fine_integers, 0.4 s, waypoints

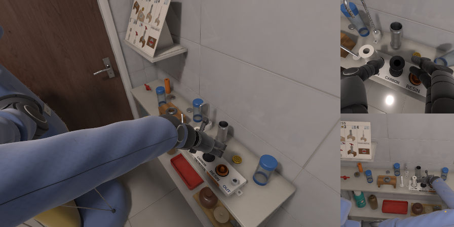R 616 -635 135, 64 10 -76, 16 -99 0, 69, tips 0 -47 177, 15 45 178, -15 45 178. Base. Camera 227 -919 716, 45 62 -65, 76 -65 -9
61572,-63548,13527,-28885,-2344,-10630,6886,0,-4658,17664,1517,4498,17815,-1517,4456,17812,0,0,0

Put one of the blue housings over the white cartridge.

60999,-58471,19828,-27759,-5175,-10506,6979,0,-4741,17664,1517,4572,17817,-1517,4521,17813,6,2,9
